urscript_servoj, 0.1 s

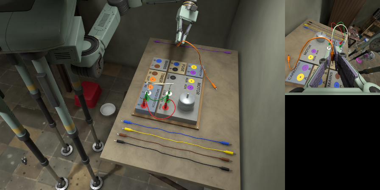R joints -71 108 85 79 15 104 67, 649 90 241, -32 -77 -55, -93 16 32, 11. Torso joints 603. Base. Camera 405 -749 845, 5 65 -76, 100 -8 0
servoj([-1.2319, 1.8881, 1.4879, 1.3796, 0.2696, 1.8239, 1.1733])
rq_move(232)
set_torso([0.603])
set_base([0.000, 0.000, 0.0000])

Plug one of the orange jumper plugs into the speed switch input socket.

servoj([-1.3750, 1.7679, 1.4279, 1.6561, 0.2482, 1.6767, 1.2335])
rq_move(255)
set_base([0.000, 0.000, -0.0001])
